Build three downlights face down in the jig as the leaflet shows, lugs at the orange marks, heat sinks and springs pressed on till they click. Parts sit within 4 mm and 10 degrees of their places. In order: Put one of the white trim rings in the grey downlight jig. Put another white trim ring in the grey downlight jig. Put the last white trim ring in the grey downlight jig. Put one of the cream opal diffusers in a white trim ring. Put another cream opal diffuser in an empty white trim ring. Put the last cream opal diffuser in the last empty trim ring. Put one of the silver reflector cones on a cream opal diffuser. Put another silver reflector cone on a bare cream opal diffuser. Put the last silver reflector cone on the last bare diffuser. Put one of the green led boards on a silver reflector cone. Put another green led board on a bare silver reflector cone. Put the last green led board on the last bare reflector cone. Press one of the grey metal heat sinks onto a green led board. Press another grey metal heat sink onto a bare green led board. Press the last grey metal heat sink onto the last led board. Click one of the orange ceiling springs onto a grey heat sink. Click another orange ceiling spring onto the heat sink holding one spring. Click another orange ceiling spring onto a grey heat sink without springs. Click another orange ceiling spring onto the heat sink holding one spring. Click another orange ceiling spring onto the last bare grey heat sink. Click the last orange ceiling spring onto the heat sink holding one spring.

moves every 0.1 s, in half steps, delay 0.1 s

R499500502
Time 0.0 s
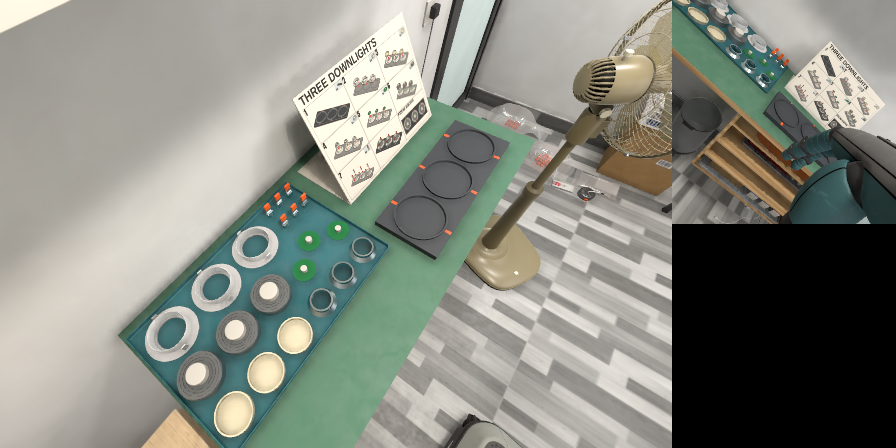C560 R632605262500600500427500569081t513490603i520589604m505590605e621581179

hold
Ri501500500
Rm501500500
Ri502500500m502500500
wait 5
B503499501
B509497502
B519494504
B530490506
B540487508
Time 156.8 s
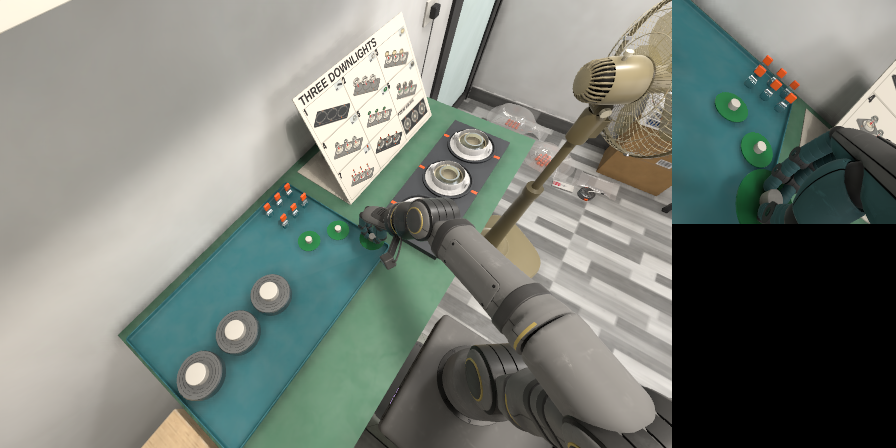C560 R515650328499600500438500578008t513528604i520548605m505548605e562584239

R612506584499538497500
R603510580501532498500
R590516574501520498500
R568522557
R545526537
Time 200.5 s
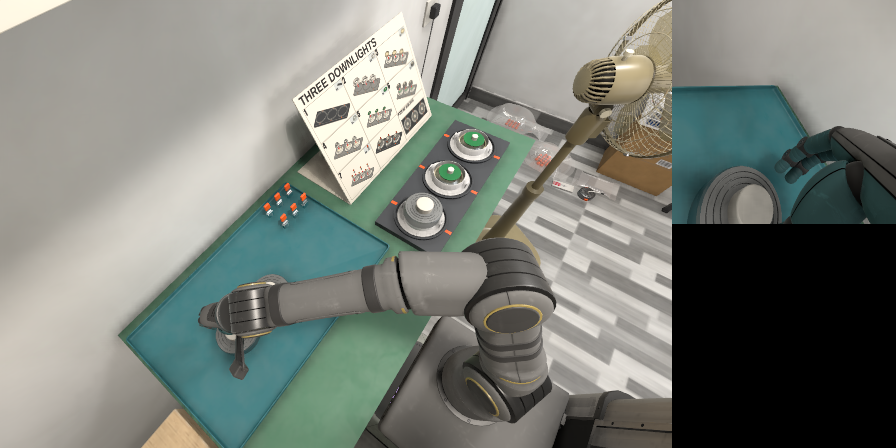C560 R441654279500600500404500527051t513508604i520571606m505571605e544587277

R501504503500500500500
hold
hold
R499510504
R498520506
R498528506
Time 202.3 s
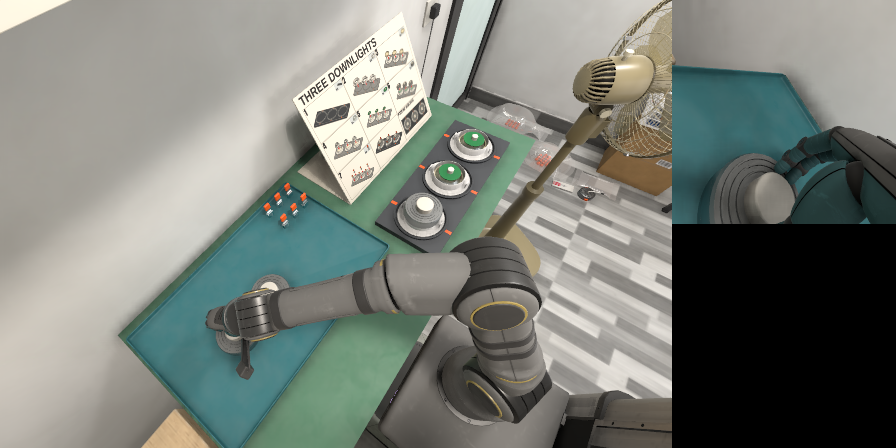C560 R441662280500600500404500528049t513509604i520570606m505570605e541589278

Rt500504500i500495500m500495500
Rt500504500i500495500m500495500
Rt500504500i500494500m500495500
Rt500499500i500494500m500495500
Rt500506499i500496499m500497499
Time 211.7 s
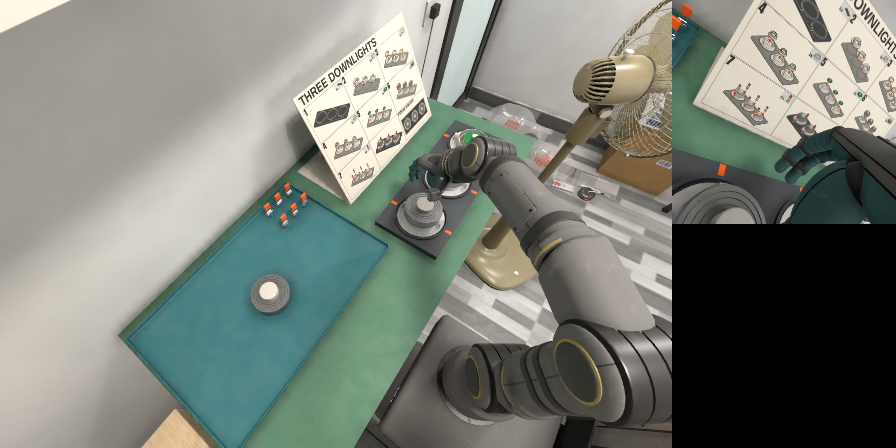C560 R540643352500600499458501591051t513507604i520571605m505571605e563581256

R399500402499468502500
R397500405499468502500
R395500409498468499500e503510456
R392500414498468499500
R387500418497470501500
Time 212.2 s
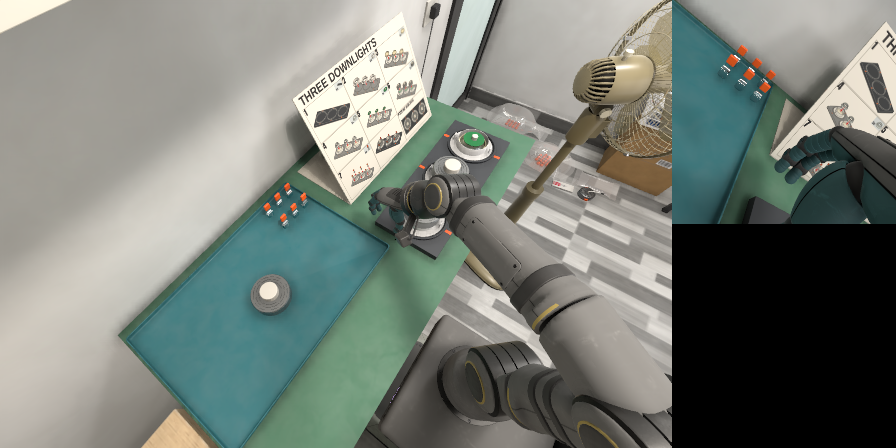C560 R520643333500600499439500579051t513507604i520571605m505571605e565583242

R383500423499470502500
R380500428499468502500
R377500435499468502500
R374500440499468502500
R372502444499468502500
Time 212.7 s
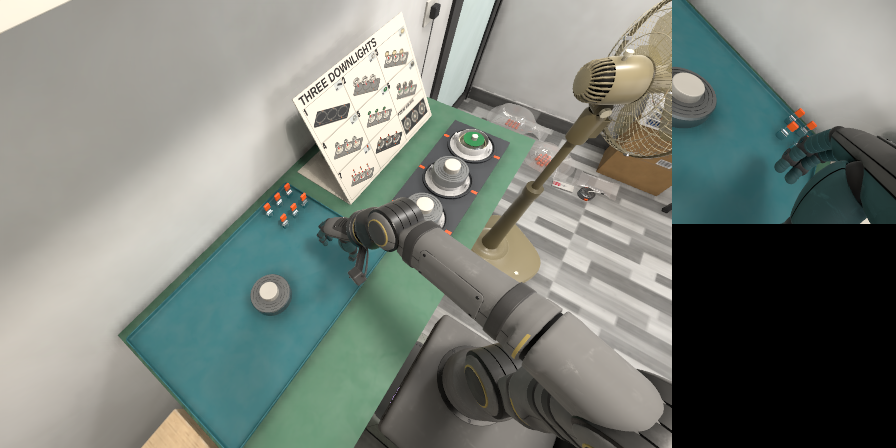C560 R495643317501600499423501563051t513507604i520571605m505571605e564583242

R371504445500470500500
R371514448500474500500
R376524452499480502500
R395540459
R418550467499494504500
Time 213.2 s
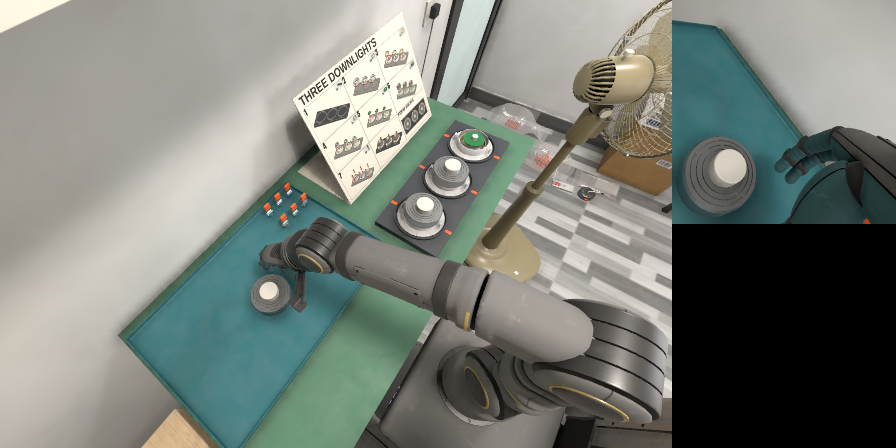C560 R468645305502600499411502546051t513507604i520571605m505571605e558581258

R448550480501498503500
R472542491
R491526499
hold
hold
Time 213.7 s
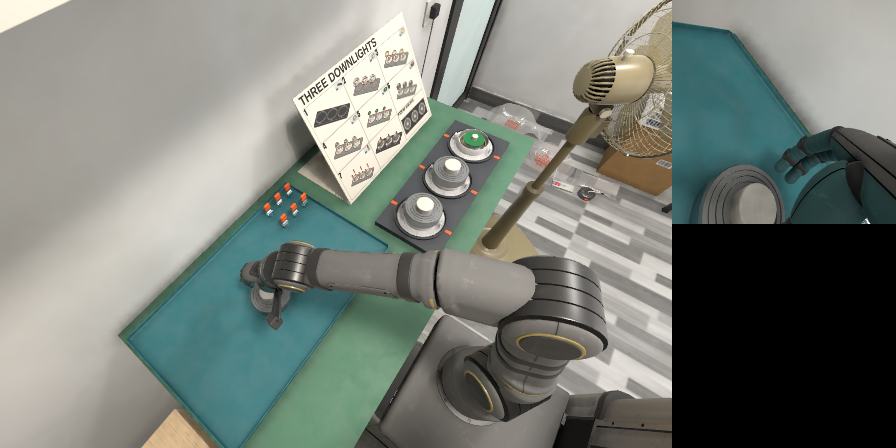C560 R456655300501600499410501544051t513507604i520571605m505571605e552583270

hold
R498508506
R497518508
R497528508502500501500
R498530503
R501528503
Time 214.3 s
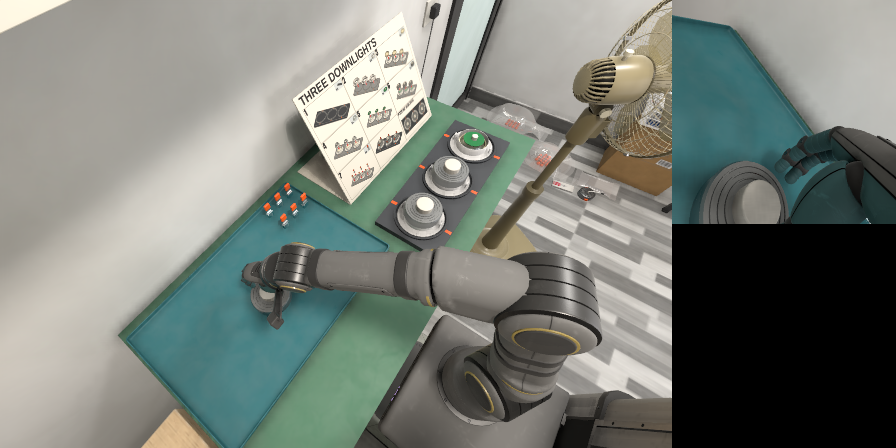C560 R456657301501600499410501544051t513507604i520571605m505571605e552584271

R500520500
R502512501
hold
hold
hold
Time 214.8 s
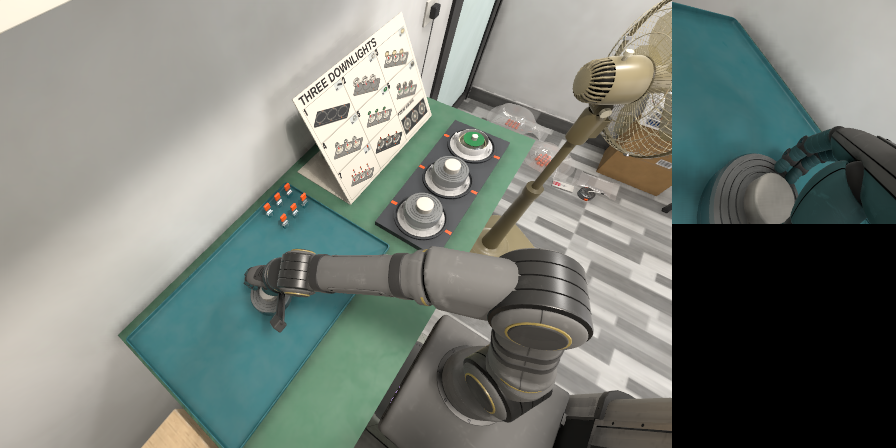C560 R456662301500600500410500544051t513507604i520571605m505571605e550584273

Rt500504500i500497500m500497500
Rt500506500i500495500m500495500
Ri500495500
Rt500505500i500495500m500495500
Rt500504500i500495500m500495500
Rt500504500i500495500m500495500
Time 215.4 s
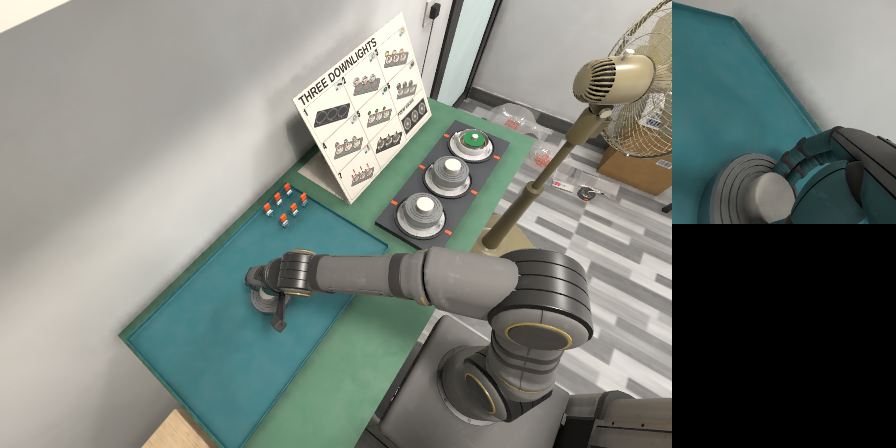C560 R456662301500600500410500544039t513513604i520565605m505565605e551584272

Rt500504500i500495500m500495500
Rt500499500i500498500m500495500
Rt500506499i499497499m500497499
Rt501521495i499491498m500491497
Rt503535488i498484496m500486494
Rt504537486i498483495m499484493
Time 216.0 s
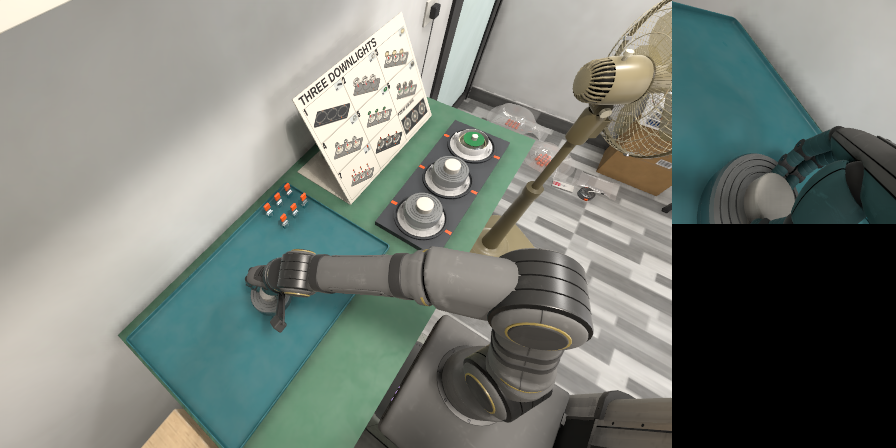C560 R456662301500600500410500544032t513516604i520561605m505561605e551584272

R499496502t504536486i498481495m499482493
R499486502
R501470503
R505442503i497481494
R514418507
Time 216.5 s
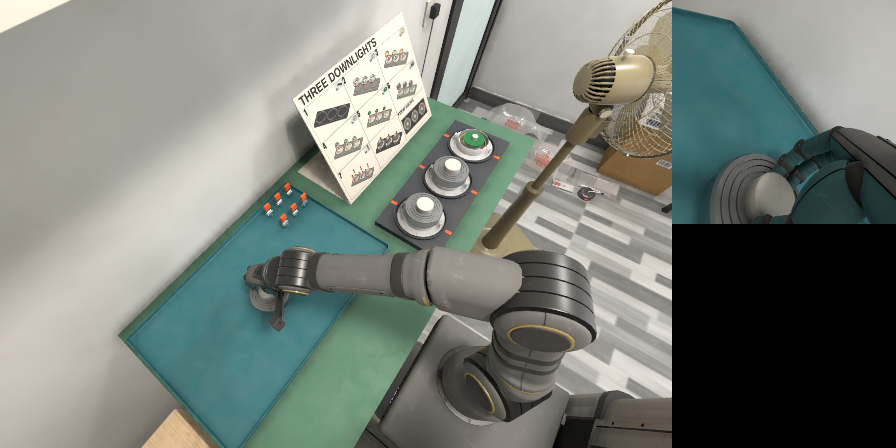C560 R456659301500600500410500544031t513517604i521561605m504560605e551584272

R538402515500504500500
R563402528500510500500
R592420539500520500500
R611442547500526500500e532502390
R623466550500530500500
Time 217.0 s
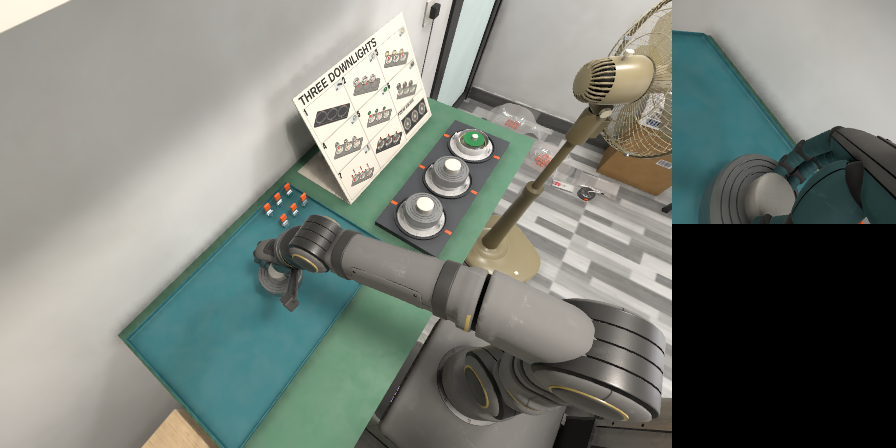C560 R468640306500600500413500550031t513517604i520561605m504560605e558581258

R629482555500532500500
R629494559498534499500
R630500565498534499500
R627502570498534499500
R624502573498534499500
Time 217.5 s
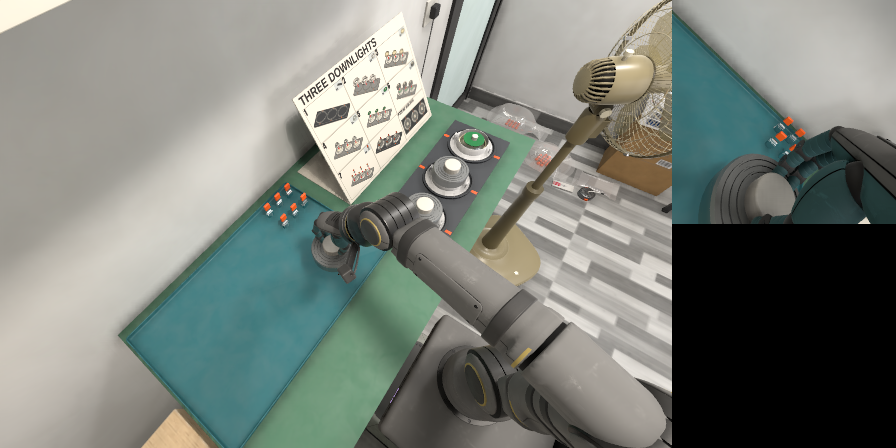C560 R495637317499600500428499569031t513517604i520561605m504560605e564584240

R620502580499534497500
R617502585499534497500
R611502593501534498500
R606500597501534498500
R600500602501534498500t503536485
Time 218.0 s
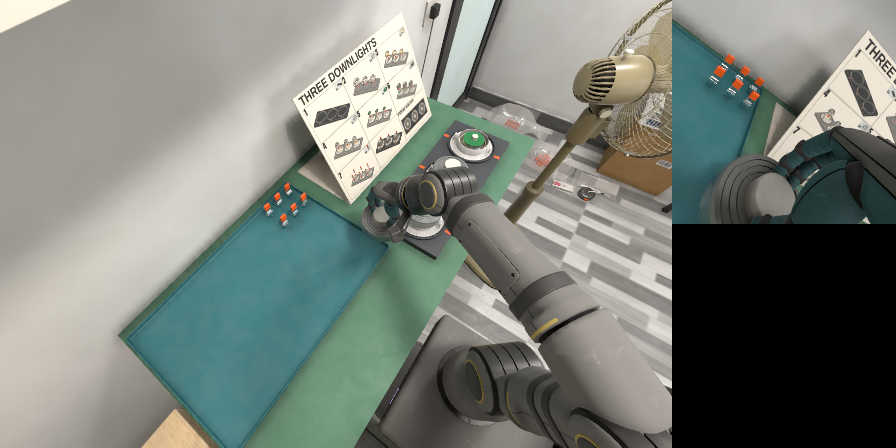C560 R520637335499600500447500585031t513517604i520561605m504560605e564584240

R598502606498534499500
R597502607500534500500
R596502609501534498500
R594500608501532498500
R594502608501532498500
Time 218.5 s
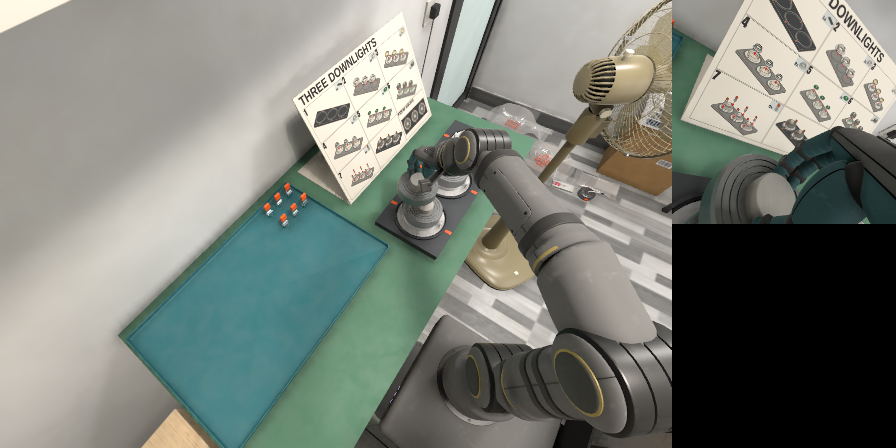C560 R541637357499600500469500595031t513517604i520561605m504560605e563581254

R594502608500532500500
R594502608501534498500
R592502607501534498500
R592502607501534498500e522526596
R592504607501534498500
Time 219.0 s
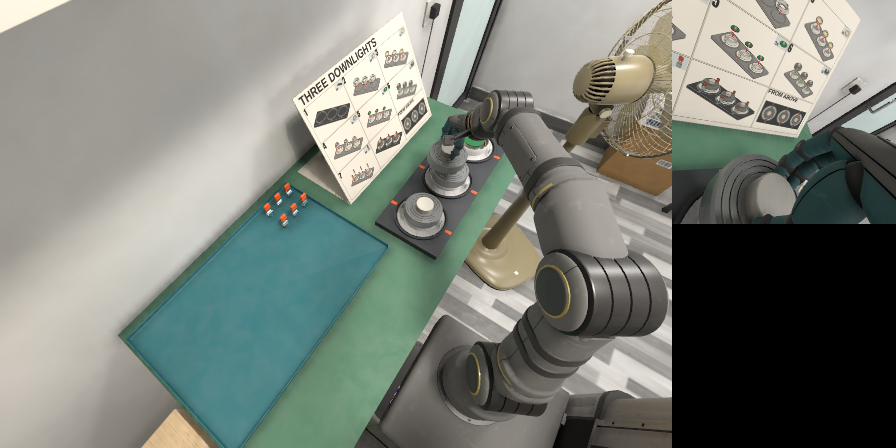C560 R561637380500600499493501600031t512517604i520561605m504560605e565583274

R594506608502532501500
R592516607503522499500
R588530602503512499500
R573548585
R553560564
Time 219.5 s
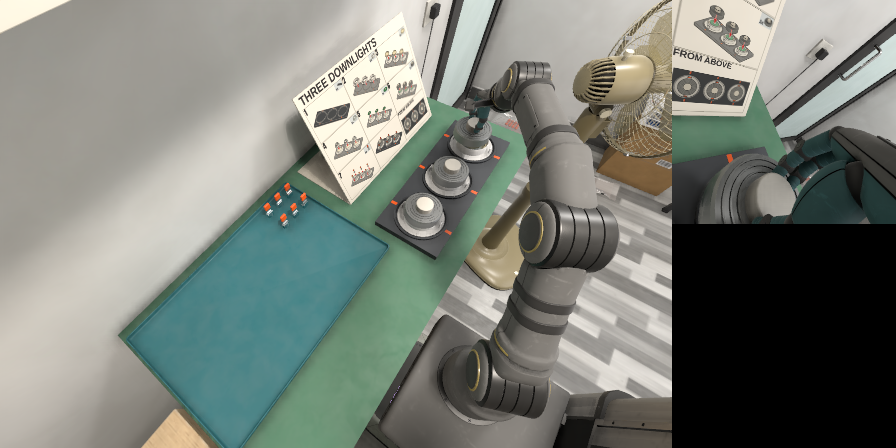C560 R580639400499600499510501600031t512517604i520561605m504560605e571593296

R532556538
R514544519
R503524507
R499512502
hold
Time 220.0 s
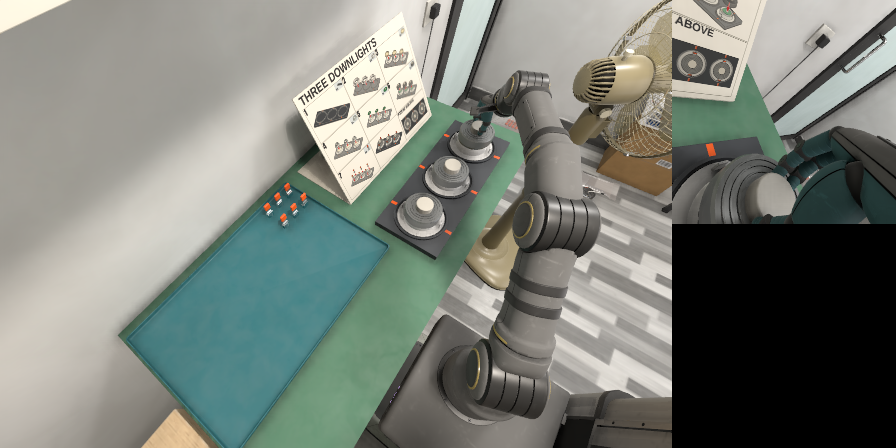C560 R587650409499600500510500599031t512517604i520561605m504560605e575601305

hold
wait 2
R497500498499500502500
R497504498
R497506498
R498506499
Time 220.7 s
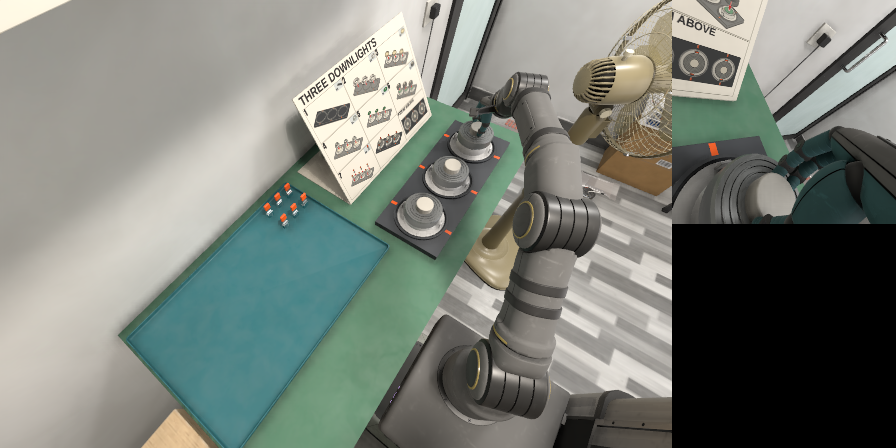C560 R587650408499600500510500599031t512517604i520561605m504560605e575601305

R498506499
R498508499
R500508500
R501506498
R501504498
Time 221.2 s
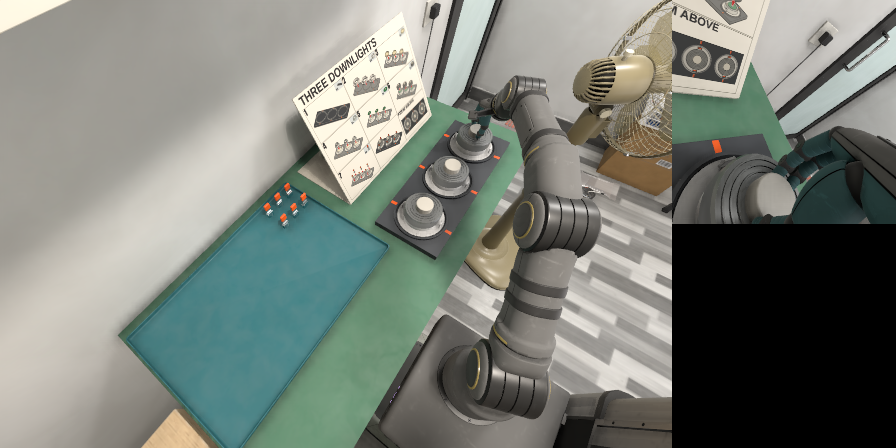C560 R587652408499600500510500599031t512517604i520561605m504560605e575601305

R500504500
R500506500
R500508500t502536485
R500510500
R500514500
R500516500497500501500
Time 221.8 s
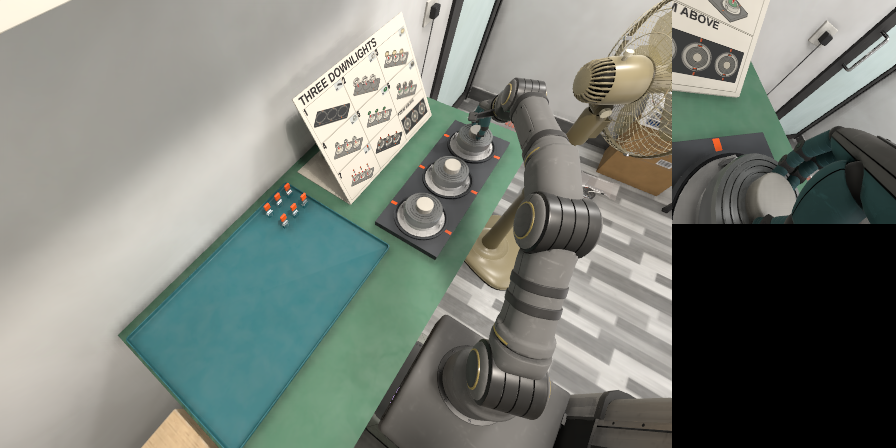C560 R587653408499600500511500599031t512517604i520561605m504560605e575601305

R500518500
R500522500
R500524500
R500526500
R500530500t505536485
R500532500
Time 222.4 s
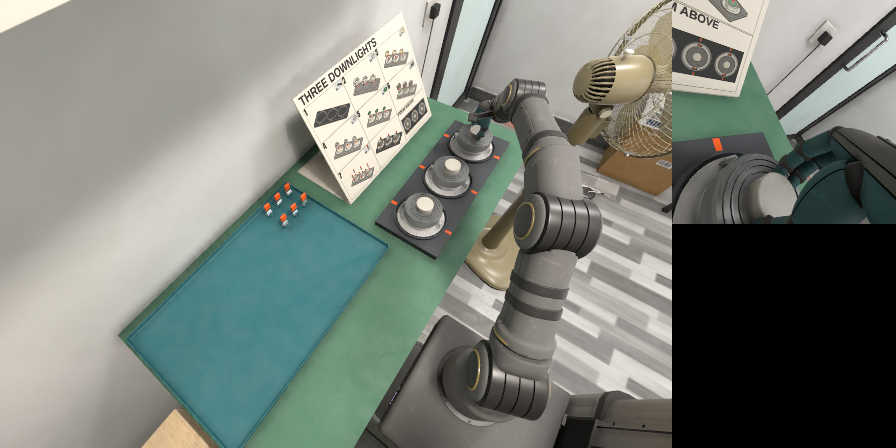C560 R587653408499600501511499599031t512517604i520560605m504560605e575601305

R500534500
R499502504500500500500
R499502502497500501500
hold
hold
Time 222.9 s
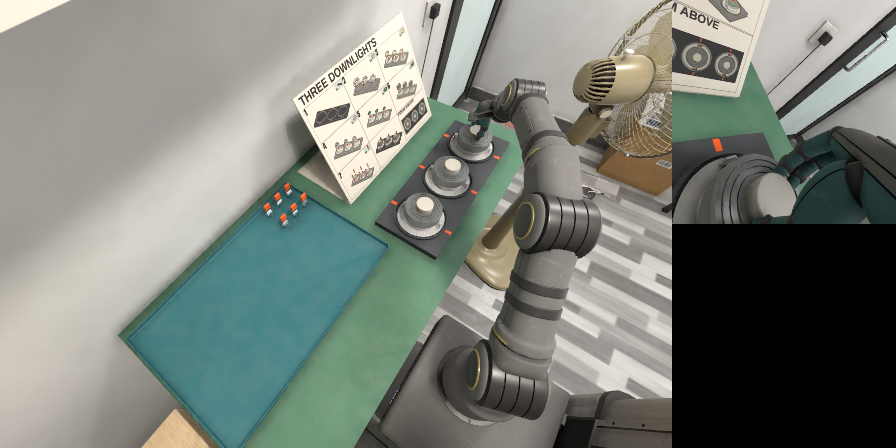C560 R587653408498600500511500599031t512517604i520561605m504560605e575601305

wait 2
R500502500t503530490i499485496m500486495
R500500500t501512498i500494499m500494499
R500498500t500499500i500501500m500501500
Rt500499500m500501500
R498496499t500499500i499502500m500502500
R498494499t500499500i499502500m500502500
R500488500t500495500i500505500m500505500
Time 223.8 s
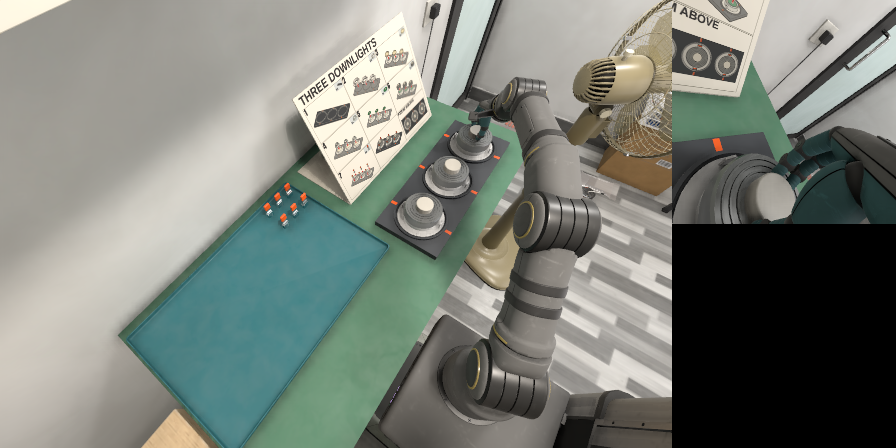C560 R587653408498600500511500599036t512514604i520563605m504562605e575601305

R500480500t500490500i500511500m501510500
R500476500498500499500t500493500i500508500m501508500
R498474499499500497500i500504500m501504500
R497478501t501500500i500499500
R497482501499500497500
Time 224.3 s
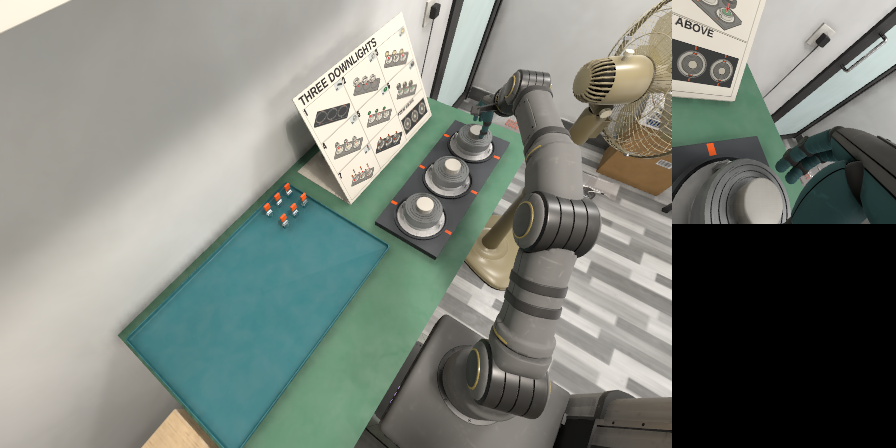C560 R587649408499600499511501599053t512507604i520572605m505571605e575601305

R497488501
hold
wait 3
Rt500498500i500503500m500496499
Rt500493501i498509501m499484491
Rt500487500i495515500m499469474
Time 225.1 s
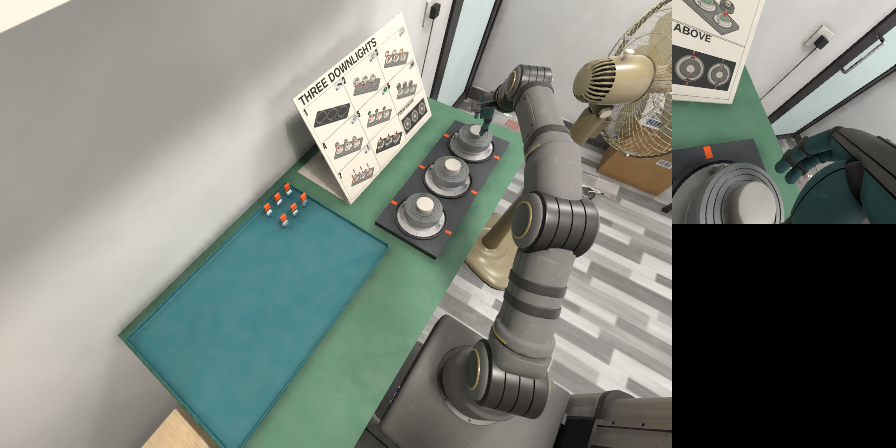C560 R587647408500600499511501599051t513507604i520571605m505571605e574601305

Rt500485499i495515498m500470462
Rt500489498i495509498m501482467
Rm501494484
Rm501498494
Rm500500497
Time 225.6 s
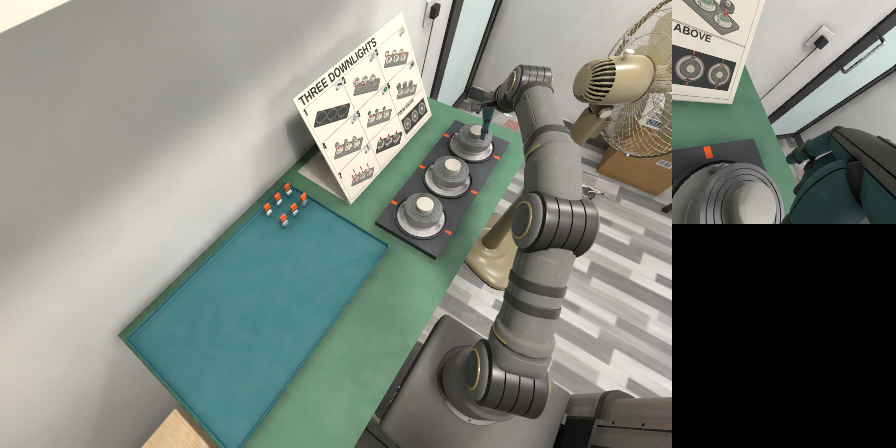C560 R587647408500600499511501599059t513491604i513589604m505537565e574601305

Rt500499500
hold
R498494499t500510501i500495501
R497482498t500516501i500489501
R487468487t500512501i500488501
R467460466t500511500i500491499
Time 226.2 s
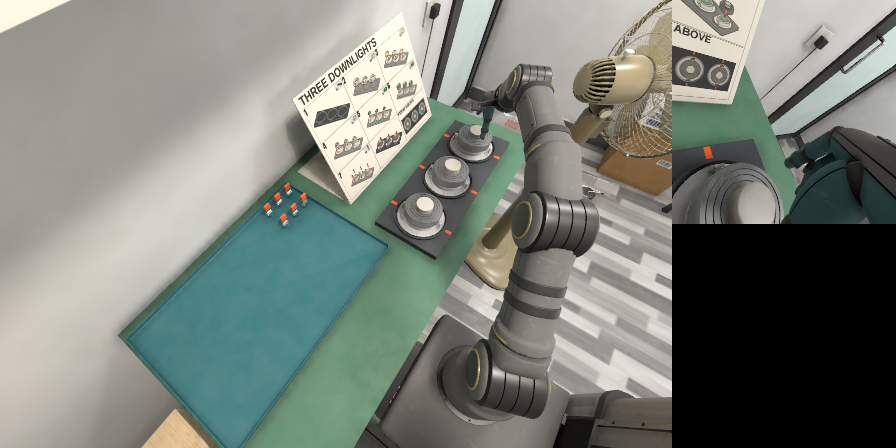C560 R587646408500600499511501599050t513497605i513582606m505537562e574601305

R444460439500498500500t500512500i500492499
R425468417500492500500t500513500i500490500
R414480402500484500500t500512500i500488500
R407490395500476500500t500510500i500488500
R403496393500470500500t500508500i500488500
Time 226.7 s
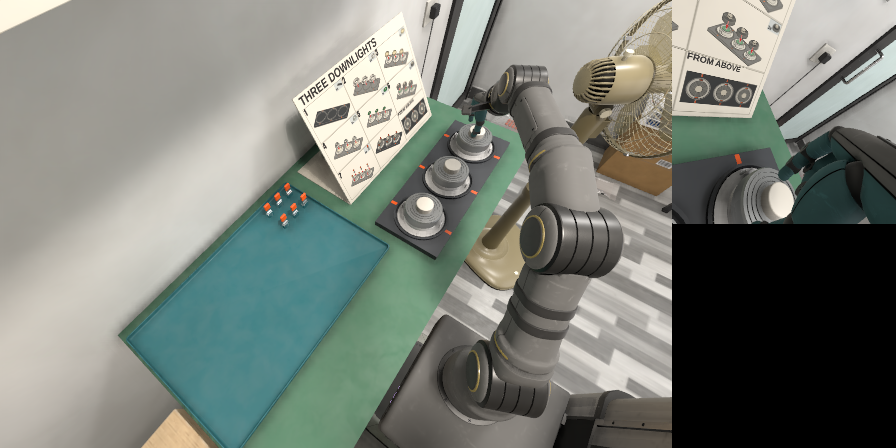C560 R575639395500600500507500600024t513515605i513566606m505537562e569590291

R403498393498468499500t500508500i500495500
R405500394498468499500t500503500i500495500
R405502394497468501500t500500499i500498500
R404502395497468501500t501506498i501490498m500500499
R404500395497468501500t500501500i500498500m501500500
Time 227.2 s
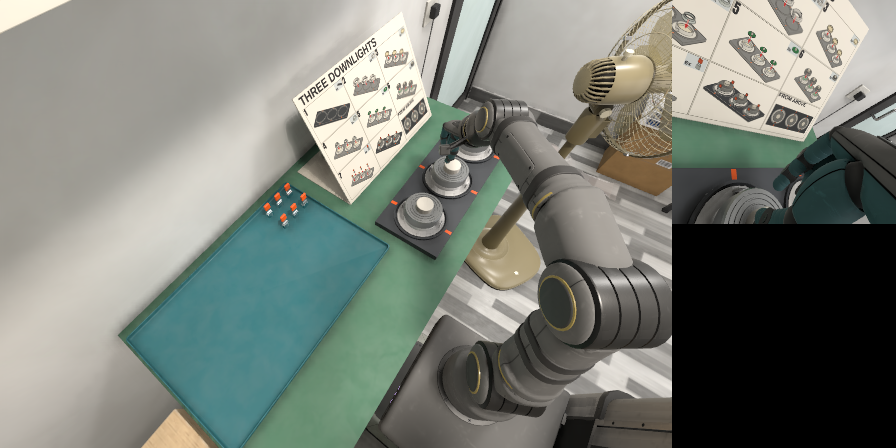C560 R555638372501600501484500599010t513523605i513555606m505537562e564582269

R405500394497468501500t500505499i500494498m500500499
R405500394499468502500t501513496i502488495m500500498
R404500395499466502500t499499501i499503501m500500501
R400500398500466500500i499506502m500500501e497510428
R395500404498468499500
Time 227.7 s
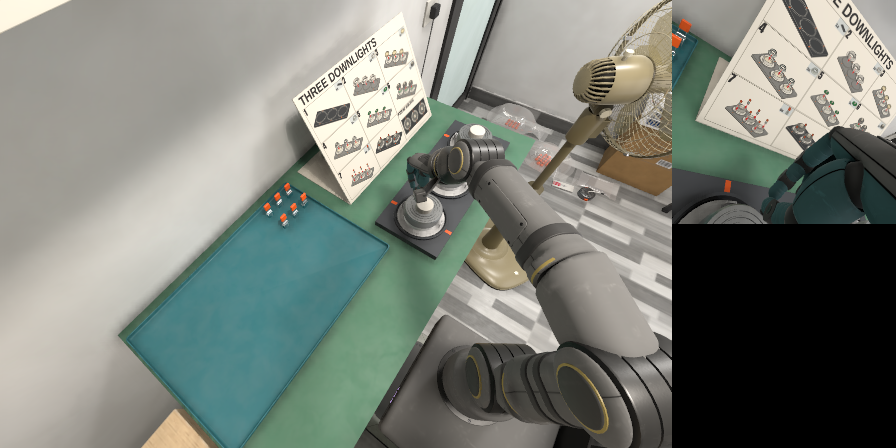C560 R534639349500600501462499592000t514532602i514544602m505537561e563582250

R386500415498468499500
R377500433497468501500t500499500
R368500456497468501500
R363500482499468502500
R360500505499468502500
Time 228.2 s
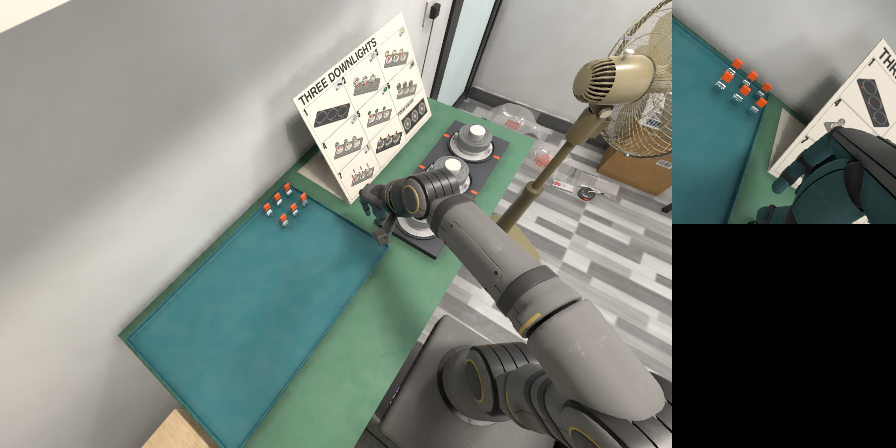C560 R510639332501600500441500581007t512525605i513553605m505537562e562583243

R361500525499468502500
R363502544501468503500
R367506556501472503500
R369516560501478503500
R380530557
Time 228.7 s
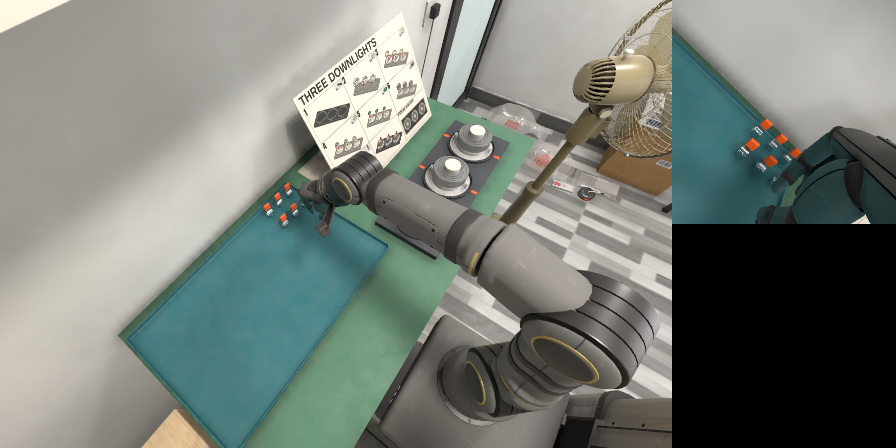C560 R483639335501600500425501566007t512525605i513553605m505537562e558582268

R401546547
R429552535
R460548521
R482536512
hold
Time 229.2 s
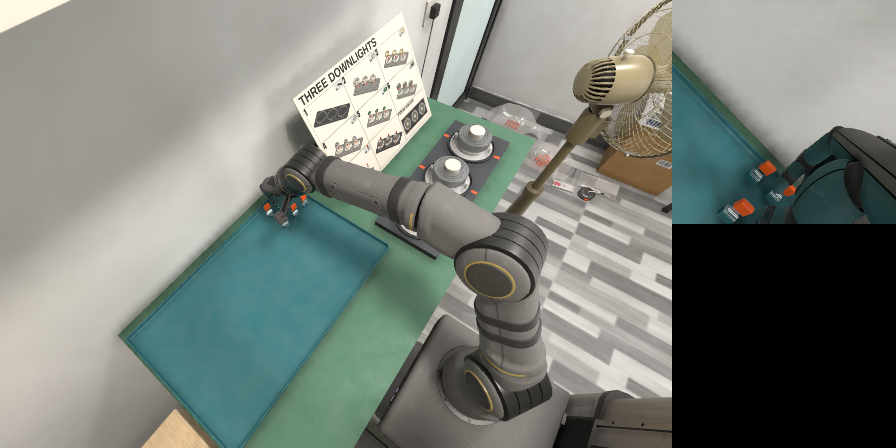C560 R460647345501600500420501560007t512525605i513553605m505537562e547590288

hold
hold
hold
hold
R502510501500498500500
R502522501
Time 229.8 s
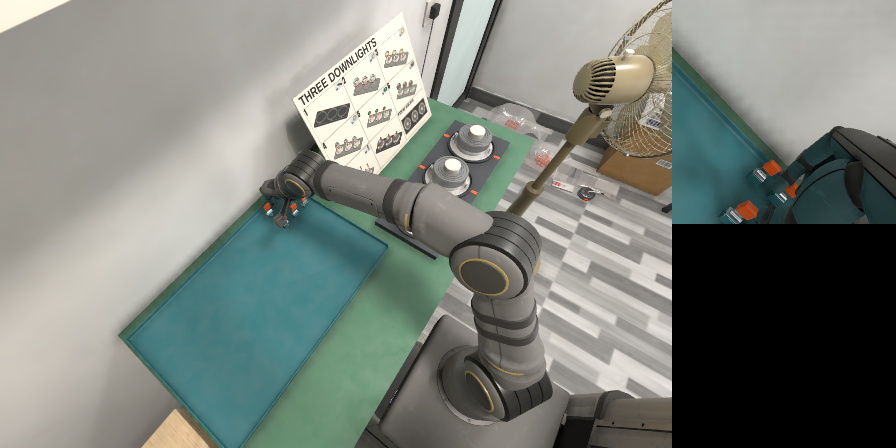C560 R460650346500600500420500560007t512525605i513553605m505537562e546591289

R502532501
R500534500500498500500
R500530500
R500524500
hold
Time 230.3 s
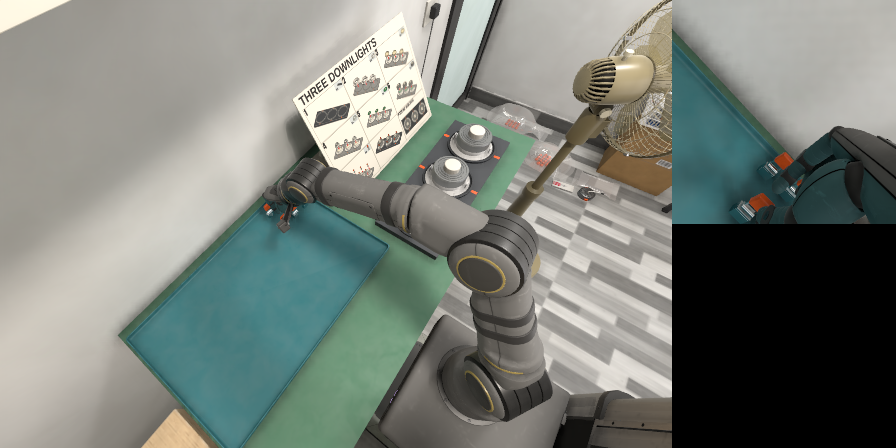C560 R460656346500600500420500559007t512525605i513553605m505537562e546592290

hold
hold
hold
Rt500506500i500495500
hold
Ri500495500
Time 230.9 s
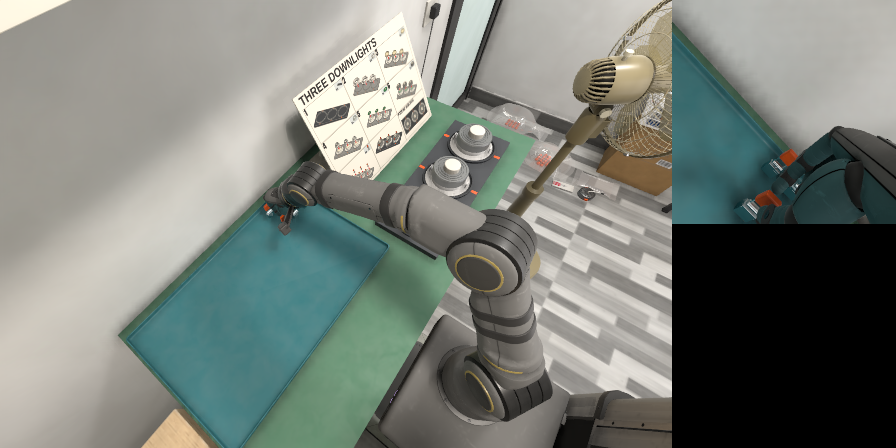C560 R460657346500600500419500559004t512527605i513551606m505537562e546592290

Rt500505500i501494500
Rt500505500i501495500
Rt500503500
Rt501505498i501495498
Rt501509496i501491496m500500497
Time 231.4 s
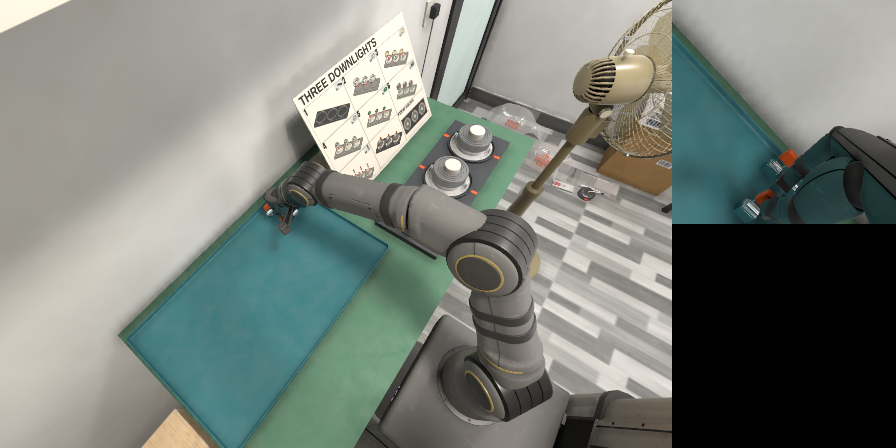C560 R460657346500600500419500559000t512531605i514547606m505537562e546592290

Rt502512495i502489495
hold
Ri502489496m500500497
Rt501511496
R499498502m500500497
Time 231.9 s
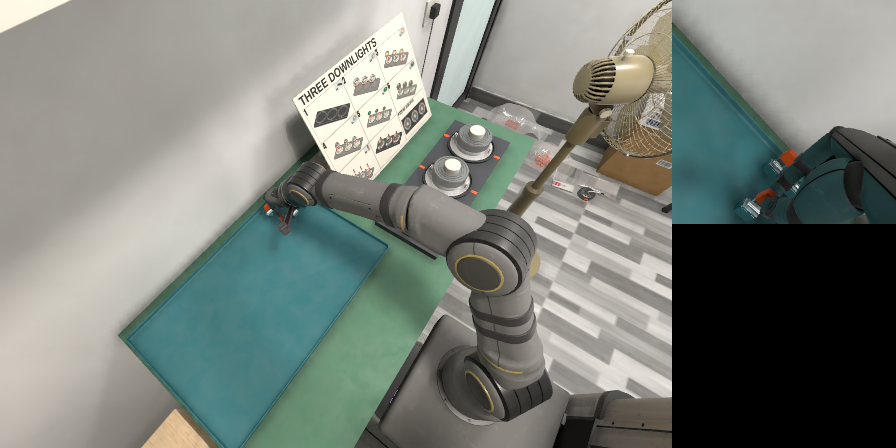C560 R460657346500600500419500559000t513533604i514546606m505537558e546592290

R499494502
R502488501m500500497
R502484501
R502478501
R500474500m500501498
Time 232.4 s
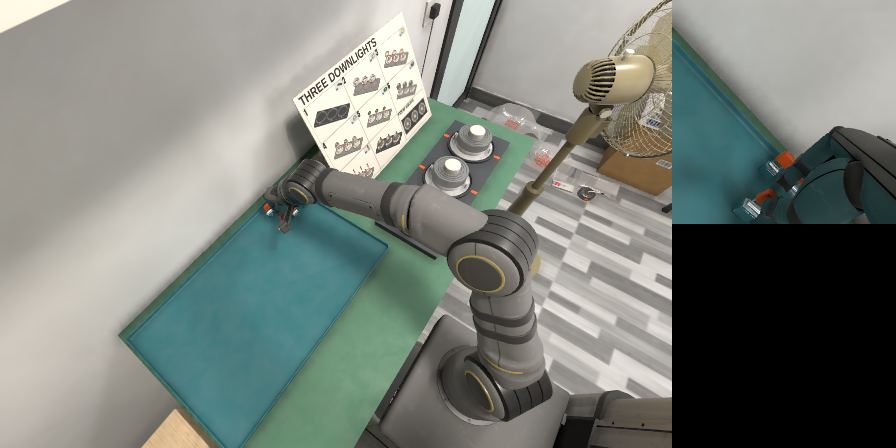C560 R460656346500600500419500559000t513533604i514546606m505537555e546592290

R500470500
R500466500
R503452499
R511430498
R535418487499500502500
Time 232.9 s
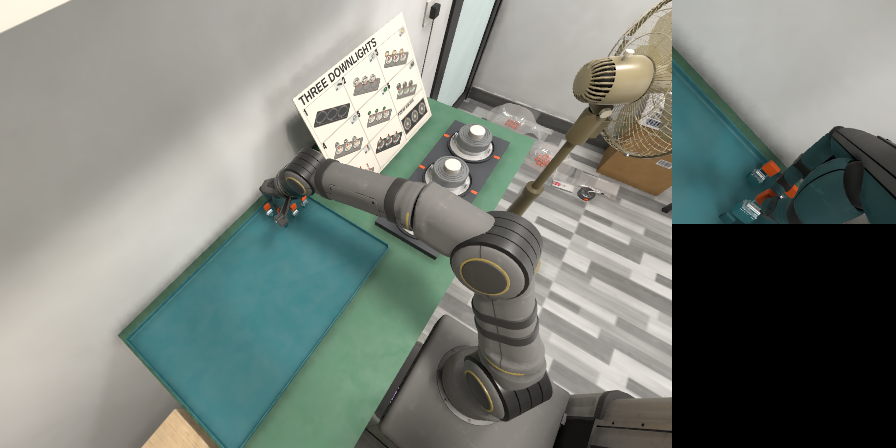C560 R460648346500600500419500559000t512533604i514546606m505538553e546591288

R569420472
R601440456501500503500
R619462447502502501500
R629482444
R632494446500502500500
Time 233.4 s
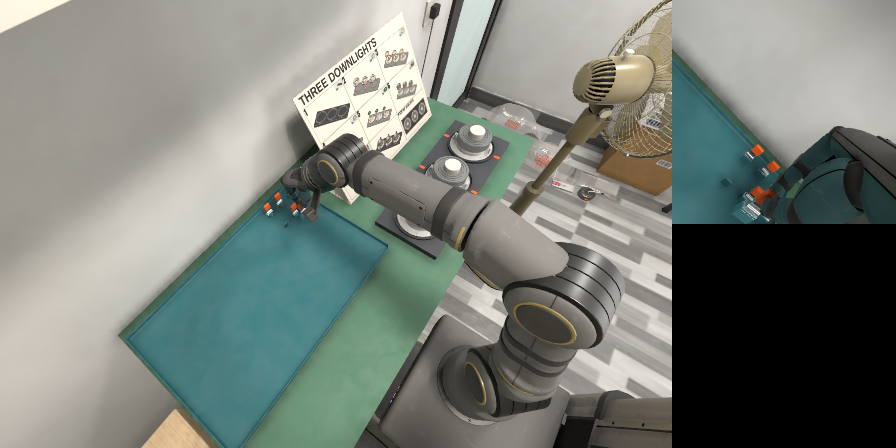C560 R478634338498600501420498560000t512533604i514546606m505538553e556583273

R635500452500502500500
R638500462e513510379
R639500475500502500500e512516402
R642500489t503511497e511516426
R641502505500502500500
